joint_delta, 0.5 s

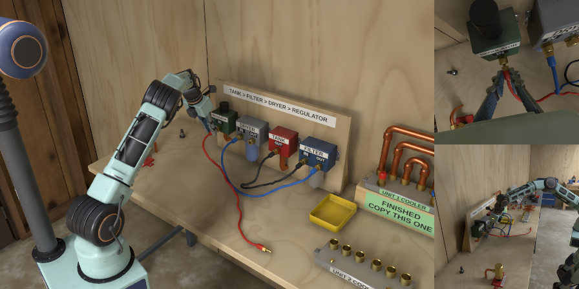R joints -19 53 34 63 -46 53 46, 652 394 166, 40 9 -91, 22 -97 1, 16. Torso joints 393. Base. Camera -163 -827 992, 48 70 -52, 81 -59 -4

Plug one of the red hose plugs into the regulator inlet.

R489537499428502519469484 B500500500
